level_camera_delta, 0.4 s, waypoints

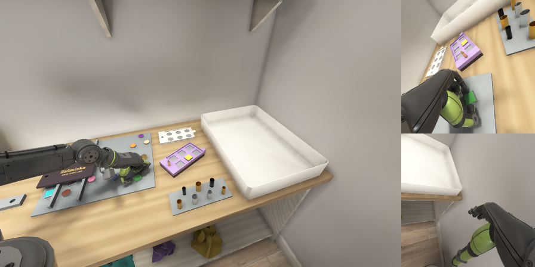R 418 302 126, 0 100 0, 39 0 92, 96, tips 15 -12 123, 21 106 124, 4 106 125, -13 107 122, -28 104 102. L -248 526 402, 0 100 -1, -72 -1 -70, 23, tips 17 -21 106, 17 -73 107, 6 -44 74, -10 -40 66, -21 -39 59. Base. Camera 545, 0 61 79, 100 0 0

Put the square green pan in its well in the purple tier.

R500500500500500500500 L498515501501501501501t500500500i500500501m500500499r500500500l500500499 B500500500
